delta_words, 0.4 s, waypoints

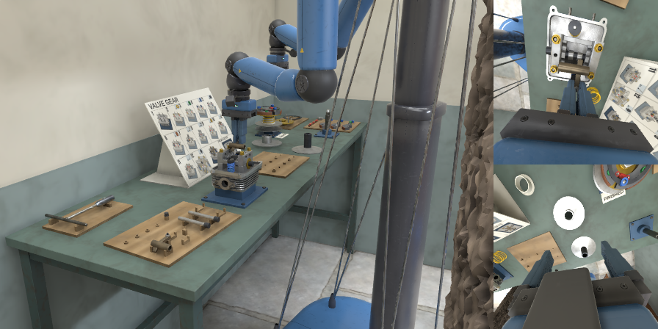R 127 220 1828, 0 100 0, 60 0 80, 94. L -24 320 1287, 0 100 0, -90 0 43, 9. Base. Camera 484, 0 30 95, 100 0 0

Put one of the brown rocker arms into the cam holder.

R right 0 L down 7 near 1 cw 1 close 9 B500500500
